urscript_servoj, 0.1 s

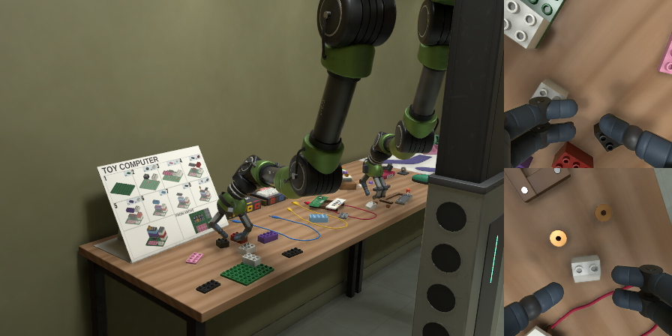R joints 48 21 60 19 -49 147, 465 -619 43, -7 3 -100, -91 40 7, 42, tips 0 -30 130, 12 29 131, -12 29 131. L joints -24 13 70 -38 -66 -110, 557 76 42, 0 2 -100, 82 57 1, 19, tips 0 19 129, 12 -17 130, -12 -17 130. Torso joints 738. Base. Camera -494 1161 672, 64 -72 -26, -74 -67 2
servoj([0.8449, 0.3668, 1.0465, 0.3300, -0.8582, 2.5652]) # right
rq_move(171) # right
set_thumb([0.000, -0.030, 0.130]) # right
set_index([0.012, 0.029, 0.131]) # right
set_middle([-0.012, 0.029, 0.131]) # right
servoj([-0.4237, 0.2298, 1.2240, -0.6676, -1.1480, -1.9231]) # left
rq_move(217) # left
set_thumb([0.000, 0.019, 0.129]) # left
set_index([0.012, -0.017, 0.130]) # left
set_middle([-0.012, -0.017, 0.130]) # left
set_torso([0.738])
set_base([0.000, 0.000, 0.0000])

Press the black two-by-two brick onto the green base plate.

servoj([0.8459, 0.3648, 1.0497, 0.3308, -0.8596, 2.5646]) # right
servoj([-0.3892, 0.3635, 1.0353, -0.6317, -1.0141, -2.0069]) # left
rq_move(216) # left
set_middle([-0.012, -0.018, 0.130]) # left
